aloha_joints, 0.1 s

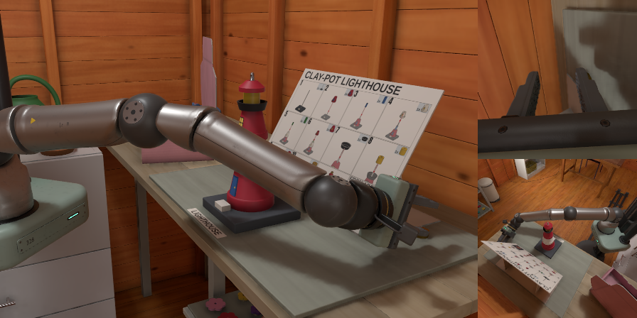R joints -5 75 -31 38 111 59 -10, 906 93 65, 65 69 -31, -22 -22 -95, 41. Torso joints 448. Base. Camera 838 -707 392, -31 91 -29, 95 33 1
[-0.081, 1.309, -0.544, 0.669, 1.938, 1.024, -0.177, 0.37, 0.448, 0.000, 0.000, 0.000]

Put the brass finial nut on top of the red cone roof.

[-0.091, 1.306, -0.542, 0.676, 1.938, 1.015, -0.182, 0.37, 0.448, 0.000, 0.000, 0.000]
